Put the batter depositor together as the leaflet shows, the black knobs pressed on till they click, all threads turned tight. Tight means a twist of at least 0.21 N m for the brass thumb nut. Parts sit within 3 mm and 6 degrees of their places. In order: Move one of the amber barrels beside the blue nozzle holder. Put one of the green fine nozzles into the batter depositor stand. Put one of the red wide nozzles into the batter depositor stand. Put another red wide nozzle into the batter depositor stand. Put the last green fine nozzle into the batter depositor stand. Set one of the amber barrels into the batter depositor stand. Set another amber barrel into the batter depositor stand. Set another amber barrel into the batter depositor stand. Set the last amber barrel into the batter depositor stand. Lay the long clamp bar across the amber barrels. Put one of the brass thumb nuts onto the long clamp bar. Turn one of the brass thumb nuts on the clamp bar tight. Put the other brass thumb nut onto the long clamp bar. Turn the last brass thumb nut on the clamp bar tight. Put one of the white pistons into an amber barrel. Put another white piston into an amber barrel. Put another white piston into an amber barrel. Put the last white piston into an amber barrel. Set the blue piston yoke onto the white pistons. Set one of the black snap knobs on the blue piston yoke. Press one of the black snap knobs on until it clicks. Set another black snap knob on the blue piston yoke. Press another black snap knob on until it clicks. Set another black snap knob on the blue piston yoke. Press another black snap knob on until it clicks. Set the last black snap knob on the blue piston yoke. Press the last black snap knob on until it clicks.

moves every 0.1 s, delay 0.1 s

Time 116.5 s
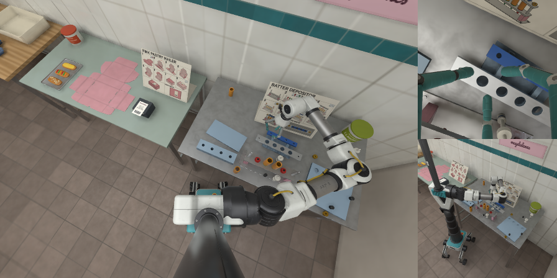C569 R600743356500600500588500453048t500470700i527515699m474515699e637663275 E500569

B504497531
B507497546
R498499501 B508496558
B509495566
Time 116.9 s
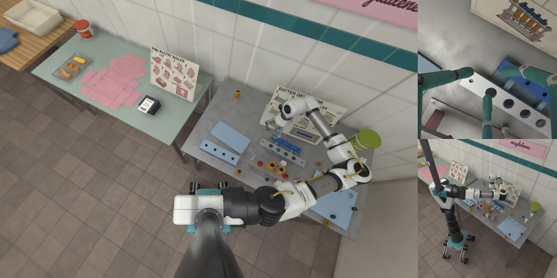C569 R600743356500600500588500453048t500470700i527515699m474515699e636664275 E500569

B510494570
B510494569
B509495564
B508496555
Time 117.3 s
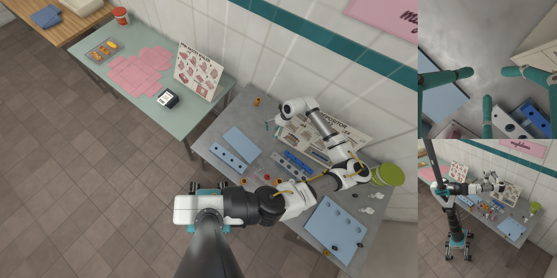C569 R600743356500600500588500453048t500470700i527515699m474515699e636664275 E500569

B506497543
B504498527
B502499511
hold
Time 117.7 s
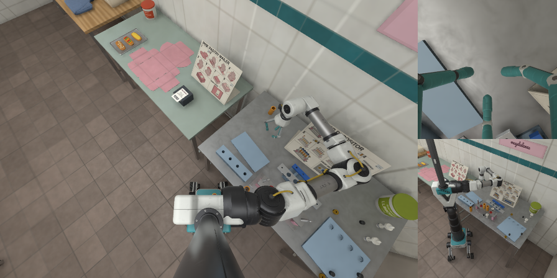C569 R600743355500600500588500453048t500470700i527515699m474515699e636663274 E500569

hold
hold
hold
R501499506
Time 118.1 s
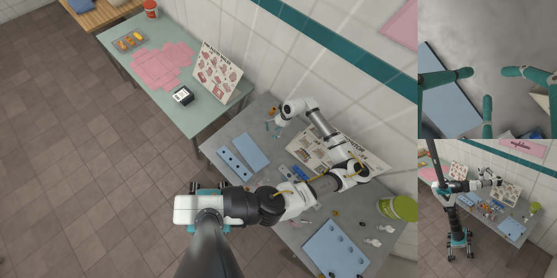C569 R600743356500600500588500453048t500470700i527515699m474515699e636663275 E500569

R503500514
R508502529
R513504544
R517505557
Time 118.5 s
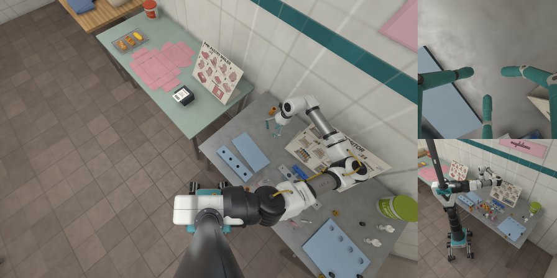C569 R602743360500600500588500453048t500470700i527515699m474515699e635665278 E500569

R519505565
R519506568
R520506569
R519506566
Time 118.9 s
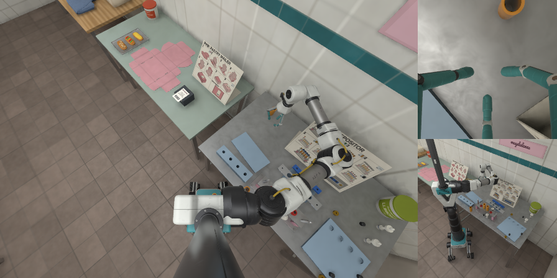C569 R608745380499600499588500453048t500470700i527515699m474515699e627669293 E500569

R518505561
R513503547
R509501532
R505500517
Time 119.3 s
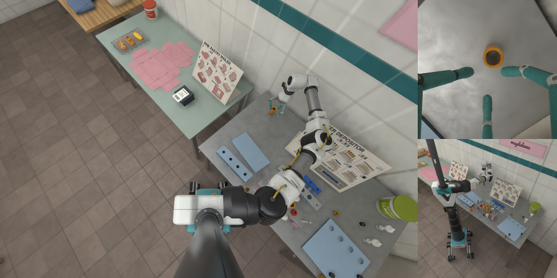C569 R614748400499600499588500453048t500470700i527515699m474515699e613669311 E500569

hold
hold
hold
hold
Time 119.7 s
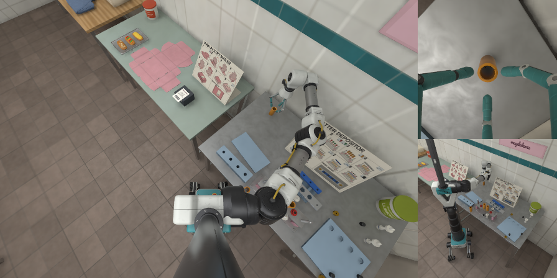C569 R616748405500600500588500453048t500470700i527515699m474515699e609669315 E500569

hold
hold
hold
R498498498
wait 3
R498502500
R498507501
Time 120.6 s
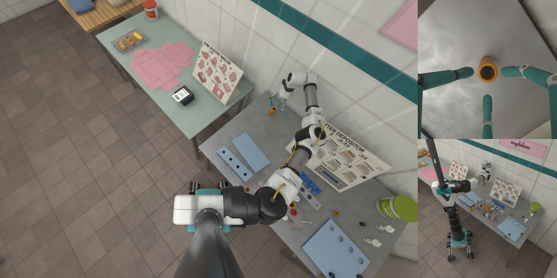C569 R616748405500600500588500453048t500470700i527515699m474515699e610669315 E500569

R498514502
R498518501
R498518500
R499514499
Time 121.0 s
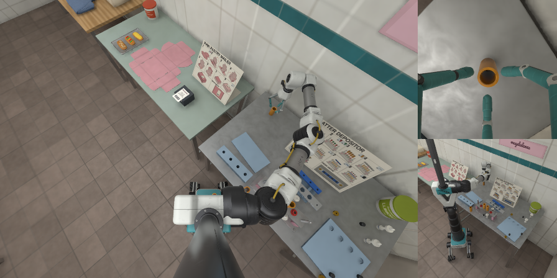C569 R616752406500600500588500453048t500470700i527515699m474515699e608670316 E500569

hold
R499503498
R498500498
Rt500503500i498499500m502499500
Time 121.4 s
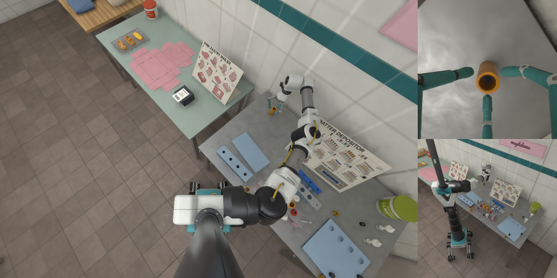C569 R616756406500600500588500453048t500470700i527515699m474515699e606672317 E500569

Rt500505500i496498500m504498500
Rt500505500i496498500
Rt500505500i496498500m504498500
Rt500504500i496498500m503498500
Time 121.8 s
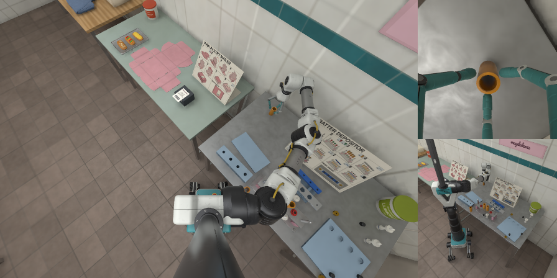C569 R616756406500600500588500453040t500474700i523513699m477513699e607672316 E500569

Rt500501500i499500500m499500500
Rt500505499i494496499m506497499
Rt500510497i487492496m513493496
Rt500508498i490494497m510494498
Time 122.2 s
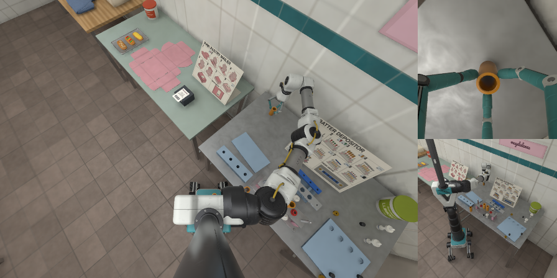C569 R616756406500600500588500453034t500478699i520512699m479512699e607672316 E500569

Rt500509497i489493496m510494497
Rt500510497i487493495m512493496
Ri487492496
Rm513492496
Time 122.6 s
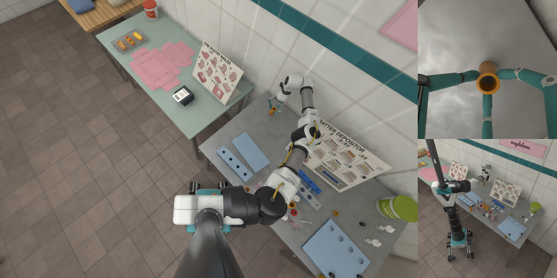C569 R616756406500600500588500453031t500480699i519512699m481511699e607672316 E500569

Rt500510497i487491495m514492495
Ri486491495
R498495498t500511497m515492495
R498489498i485490495
R490483496t500512496i484490494m516491494
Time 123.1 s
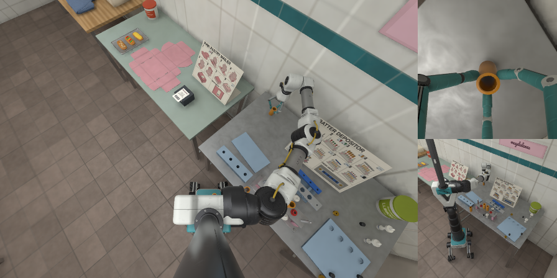C569 R615756406500600500588500453030t500480699i519511699m481511699e607672316 E500569

R477478493
R461478489
R447480485t500513496i482489493m518490493
R438484482500500501500t500514496i481488493m519489493
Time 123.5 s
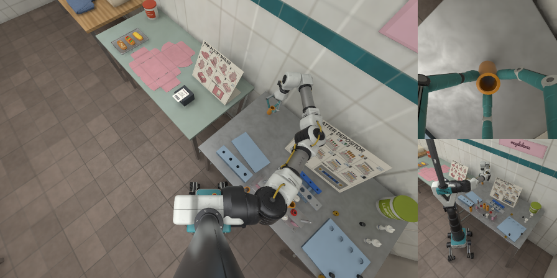C569 R608750404500600500588500453030t500480698i519511699m481511699e609671314 E500569

R434487481t500515496i480488493m520489493
R433488480t500516495i479487492m521488492
R433488480
R432488480t500515495
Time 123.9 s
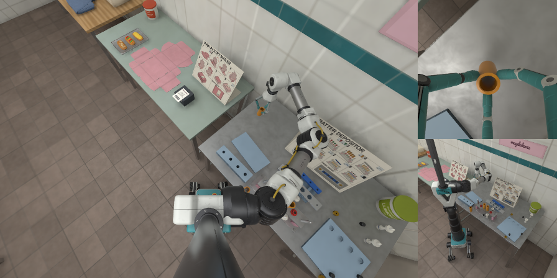C569 R587746399500600501588500453030t500480698i519511699m481511699e612671312 E500569

R432488481
R434488482
R439489483
R450490486
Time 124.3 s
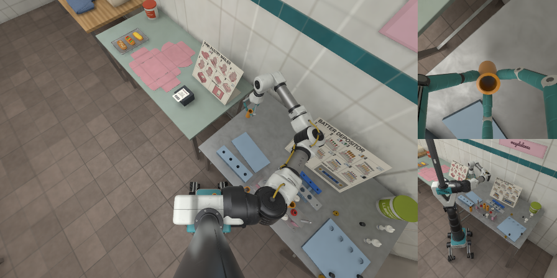C569 R566743393500600501588500453030t500480698i519511699m481511699e610672314 E500569

R463493489
R477495492
R487497495
hold
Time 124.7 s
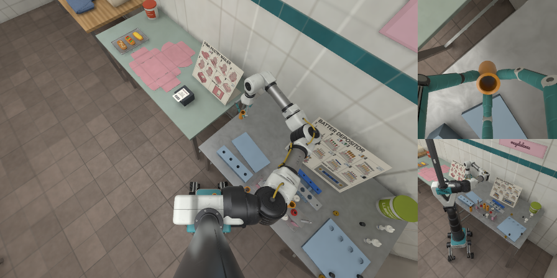C569 R555741390500600500588500453030t500480698i519511699m481511699e607672317 E500569

hold
hold
hold
B498499498
B492495491
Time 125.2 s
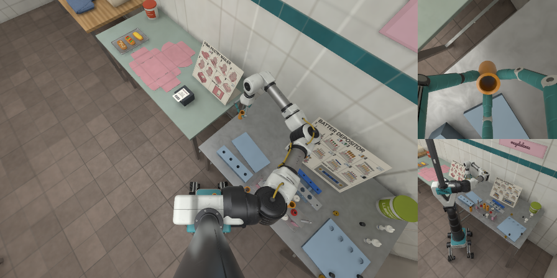C569 R554741389499600500588501453030t500480698i519511699m481511699e606673317 E500569

B483490481
B473485470
B464481461
B456478453
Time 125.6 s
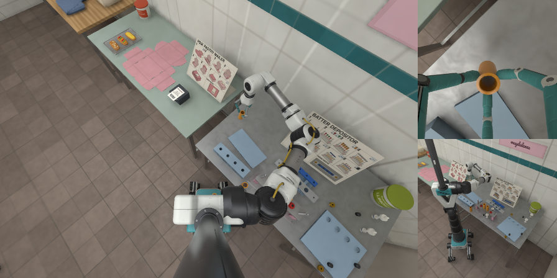C569 R556741389500600500588500453030t500480698i519511699m481511699e609673315 E500569

B450475445
B445473439
B441471436
B438470434
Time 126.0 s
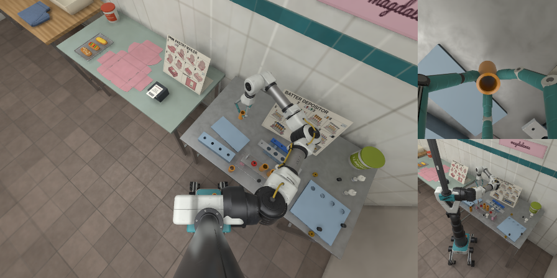C569 R555741389499600500588501453030t500480698i519511699m481511699e607673316 E500569

B438470433
B439471433
B442472436
B446474441
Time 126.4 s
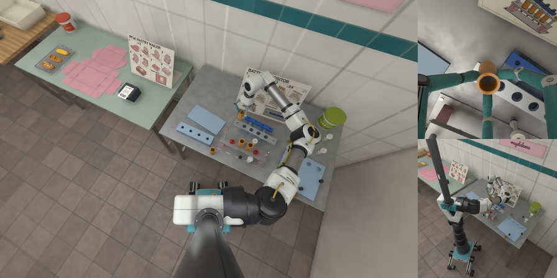C569 R553741389499600500588501453030t500480698i519511699m481511699e605673317 E500569

R497498500500500499500 B452476447
B459479455
B467483464
B476487473
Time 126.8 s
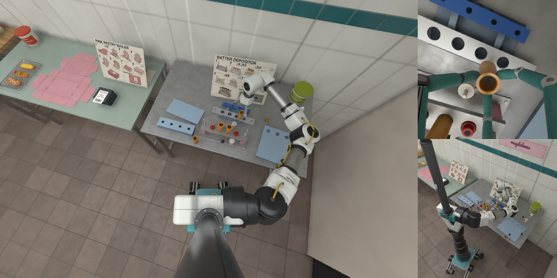C569 R552740390499600500588501453030t500480698i519511699m481511699e604673319 E500569

B486492483
hold
hold
Rt500515496i478488492m521487492
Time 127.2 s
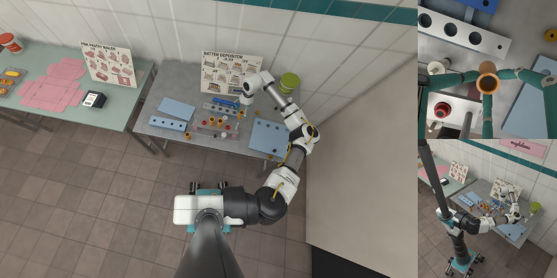C569 R552740390499600500588501453030t500480698i519511699m481511699e603673319 E500569

hold
hold
hold
hold
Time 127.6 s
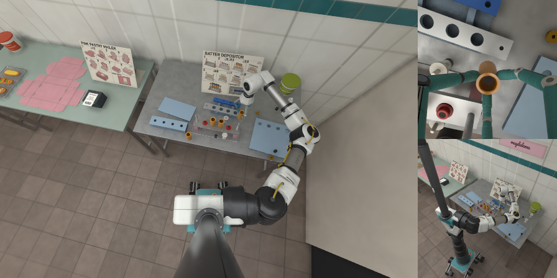C569 R553740390500600500588500453030t500480698i518512699m481510699e606672318 E500569

Rt500514496i480488492m521489492
hold
hold
R498493499
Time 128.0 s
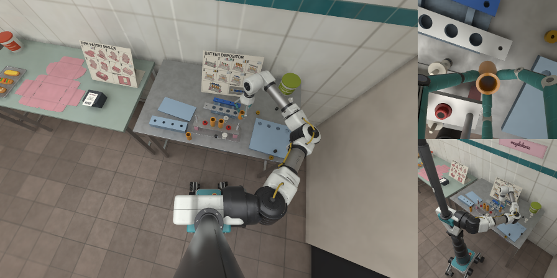C569 R554741390500600500588500453030t500480698i518511699m481511699e606673317 E500569

R496486498
R485476496
R472470493500501500500
R458465490
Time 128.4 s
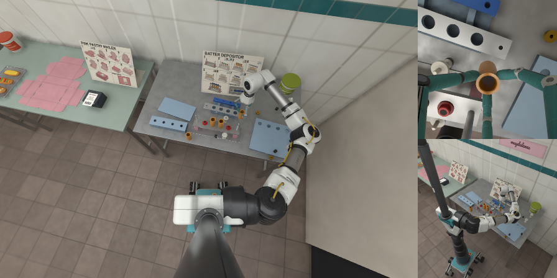C569 R553737389500600500588500453030t500480698i518511699m481511699e606671318 E500569

R449463488500502499500
R443462487
R441461487500502500500
R440463486e471478521
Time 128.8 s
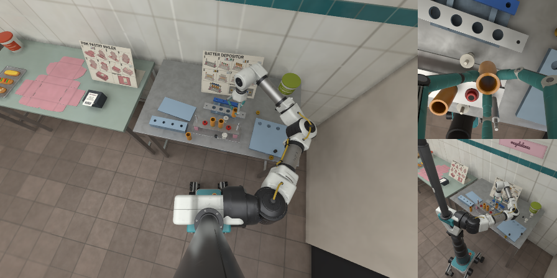C569 R538726386500600500588500452030t500480698i518511699m481511699e599668323 E500569

R439465486499502500500i480487492e468475521
R437472485e467470520
R435481485500502500500e462476520
R433490484500502500500e459487518
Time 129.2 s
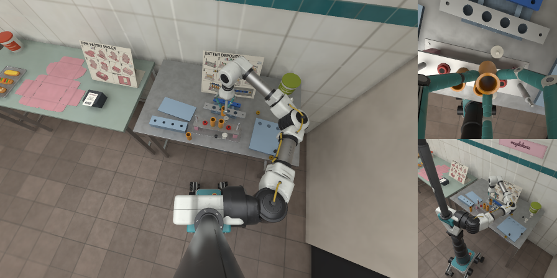C569 R519715382500600500587500450030t500480699i519511699m481511698e589660331 E500569

R434499484500502500500
R443512487499502500500
R455524490
R471527493499501500500
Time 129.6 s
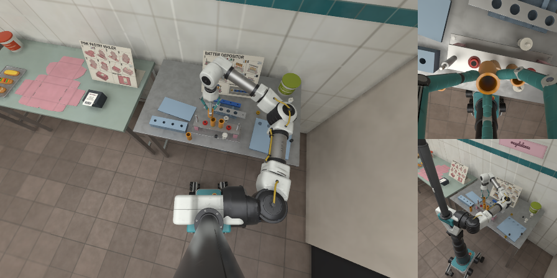C569 R498714378501600500586499448030t500480699i519511699m481511698e575657337 E500569

R483523495499501500500
R493514497
hold
hold
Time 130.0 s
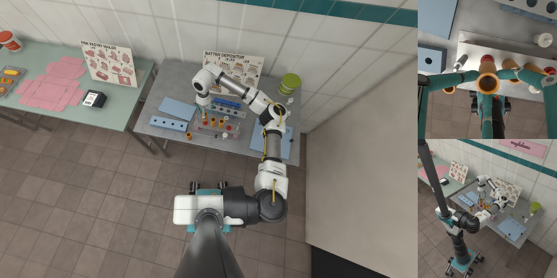C569 R492722376501600498585498447030t500480699i519511699m481511698e570661338 E500569

hold
hold
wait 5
R499505499
R500512499
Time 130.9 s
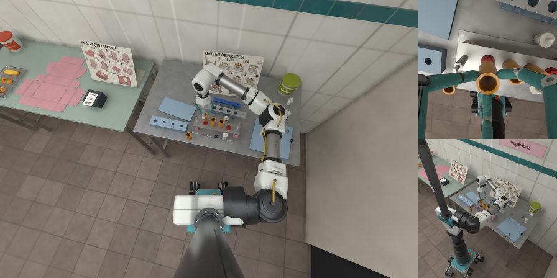C569 R491723376501600498585498447030t500480699i519511699m481511698e570661338 E500569

R500520499501500499500
R500523499
R499522499
R499518499501500500500
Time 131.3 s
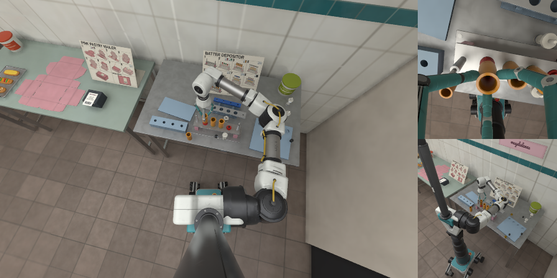C569 R492728376501600499585498447030t500480699i519511699m481511698e570664337 E500569

R500514499
R500511499
R499506499
R499503499
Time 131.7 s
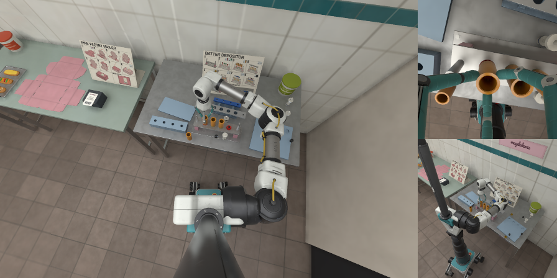C569 R492734376501600499585498447030t500480699i519511699m481511698e570667337 E500569

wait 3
Rt500507498i489494496m511494496
Rt500501500i500500501m500500501
Rt500499500i501500500m499500500
Rt500498500i501500500m499501500
Ri501501499m499501499
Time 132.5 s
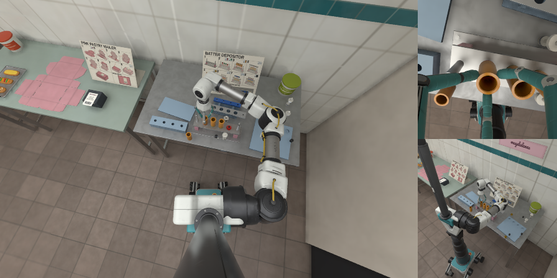C569 R492735376501600499585499447033t500478699i520512699m480512699e570667337 E500569

Rt500498500i502501500m498501500
Rt500493500i505503500m495503500
Rm495503501
Ri504502500
Rt500498500
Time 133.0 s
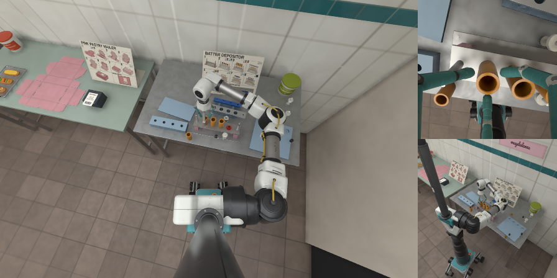C569 R492735376501600499585499447047t500470699i526515699m474515699e570667337 E500569

Rt500499501
hold
R499495499
R499489499
R498477498
R498463498501500501500
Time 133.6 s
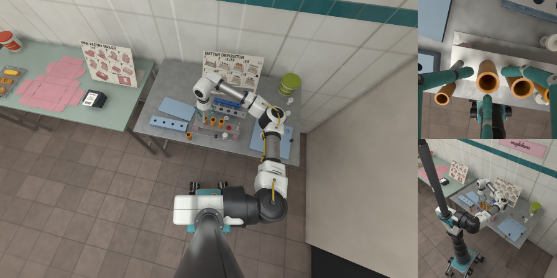C569 R492733376501600499585499447048t500469700i527515699m474515699e570667337 E500569

R488460491501503501500
R473470479501509501500
R459491469500513500500
R453516465500514500500
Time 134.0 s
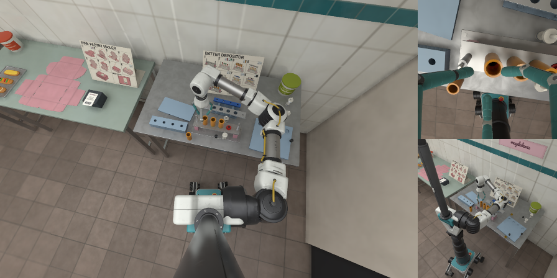C569 R487723373500600500582500443048t500469700i527515699m474515699e569662338 E500569

R455535467500513500500
R459547469500512500500
R463549472500512500500
R466548474500511500500
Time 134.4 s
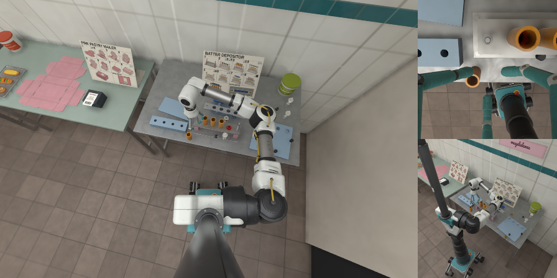C569 R473733363500600500573500431048t500469700i527515699m474515699e559667339 E500569

R471540478500509500500
R479530484500506500500
R487519489500504501500
R493510494
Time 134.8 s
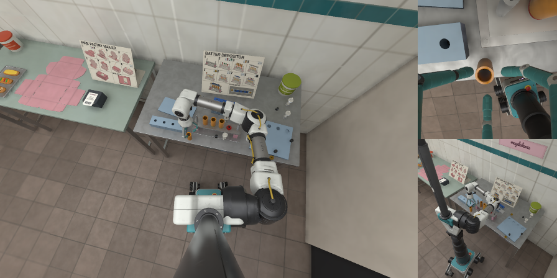C569 R465746357501600500566499425048t500469700i527515699m474515699e552675338 E500569

hold
hold
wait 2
R499503500
R499508500
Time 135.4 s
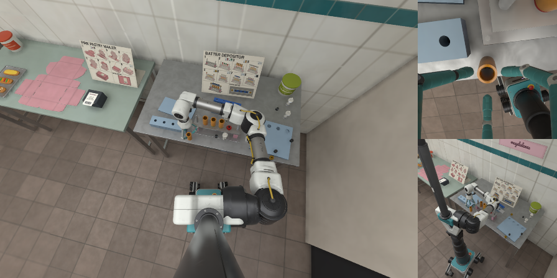C569 R464748356500600500565500424048t500469700i527515699m474515699e551677338 E500569

R498515500
R498519500
R499518500
R499515500
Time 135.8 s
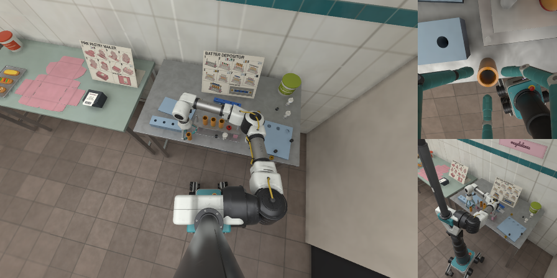C569 R463752356500600500565500424048t500469700i527515699m474515699e551678337 E500569

hold
R499504499
hold
Rt500503500i498499500m502499500
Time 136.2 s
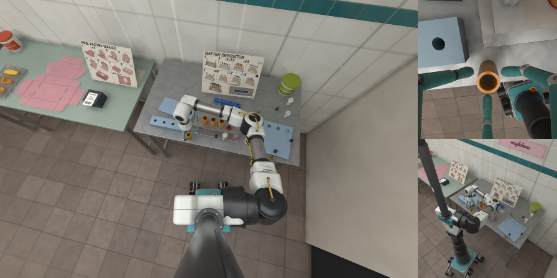C569 R463756356500600500565500424048t500469700i527515699m474515699e550680337 E500569

Rt500506500i496498500m504497500
hold
Rt500506500i496498500m504498500
Ri496498500m504498500
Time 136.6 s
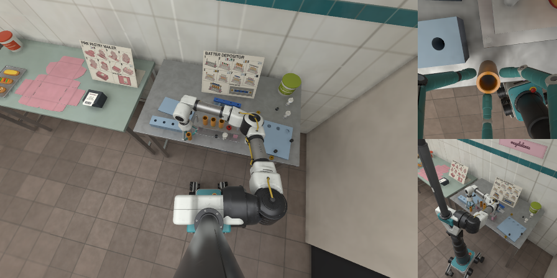C569 R463756356500600500565500424040t500475700i523514699m477513699e550680337 E500569

hold
Rt500504499i496497499m504498499
Rt500509497i491494497m509495497
Rt500512496i487492495m513493495
